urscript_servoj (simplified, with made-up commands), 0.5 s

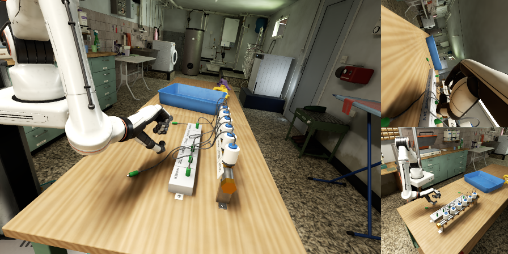R joints 48 43 115 -77 -98 12, 532 -130 97, 69 33 -64, 0 89 45, 16, tips 24 41 155, 24 93 157, 9 62 105, -14 57 94, -31 56 84. Torso joints 501. Base. Camera 538 -714 421, 12 90 -42, 99 -7 12
servoj([0.8305, 0.7439, 2.0119, -1.3455, -1.7128, 0.2133])
rq_move(226)
set_thumb([0.024, 0.041, 0.155])
set_index([0.024, 0.093, 0.157])
set_middle([0.009, 0.062, 0.105])
set_ring([-0.014, 0.057, 0.094])
set_little([-0.031, 0.056, 0.084])
set_torso([0.501])
set_base([0.000, 0.000, 0.0000])

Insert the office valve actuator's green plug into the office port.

servoj([0.6992, 0.7820, 1.6485, -1.8848, -1.8032, 0.7476])
set_index([0.024, 0.093, 0.156])
set_little([-0.030, 0.056, 0.084])
set_base([0.000, 0.000, -0.0003])
